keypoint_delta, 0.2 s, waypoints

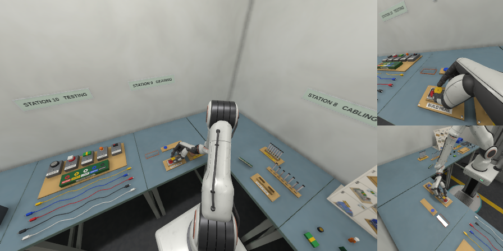R -109 785 559, -67 67 -30, -46 -6 89, 10, tips 21 43 177, 22 88 178, 9 62 98, -14 58 87, -31 57 78. Camera 837, 0 64 76, 100 0 0

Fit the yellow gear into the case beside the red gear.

R500507500495500509504501491t500505499i500496499m500500500r500500500l500500500
